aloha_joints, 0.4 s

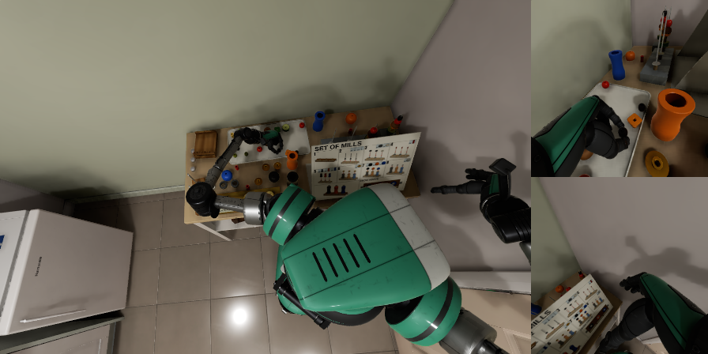R joints 23 133 38 129 130 -65 99, 328 -108 439, 16 52 -84, 87 -47 -13, 96, tips 15 -12 123, 21 106 124, 4 106 125, -13 107 122, -28 104 102. L joints 113 123 -121 108 116 -51 -23, 316 458 36, -4 -46 -89, -100 7 1, 7, tips 15 -29 124, 16 -58 126, 7 -44 69, -10 -40 62, -21 -40 56. Torso joints 276. Base. Camera -104 110 1070, 24 28 -93, 59 -80 -9
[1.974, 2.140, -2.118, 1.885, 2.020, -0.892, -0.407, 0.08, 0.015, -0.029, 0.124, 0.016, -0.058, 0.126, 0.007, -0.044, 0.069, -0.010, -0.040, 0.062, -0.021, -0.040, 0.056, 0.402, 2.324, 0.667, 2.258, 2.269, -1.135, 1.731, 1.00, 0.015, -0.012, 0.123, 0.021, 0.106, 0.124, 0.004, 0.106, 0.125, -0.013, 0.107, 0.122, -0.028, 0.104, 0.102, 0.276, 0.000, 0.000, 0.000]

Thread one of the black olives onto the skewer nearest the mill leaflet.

[1.947, 1.895, -2.018, 1.891, 2.013, -0.964, -0.210, 0.00, 0.016, -0.034, 0.123, 0.017, -0.052, 0.124, 0.007, -0.044, 0.068, -0.010, -0.041, 0.060, -0.021, -0.040, 0.055, 0.401, 2.324, 0.667, 2.258, 2.269, -1.135, 1.731, 1.00, 0.015, -0.012, 0.123, 0.021, 0.106, 0.124, 0.004, 0.106, 0.125, -0.013, 0.107, 0.122, -0.028, 0.104, 0.102, 0.276, 0.000, 0.000, 0.000]
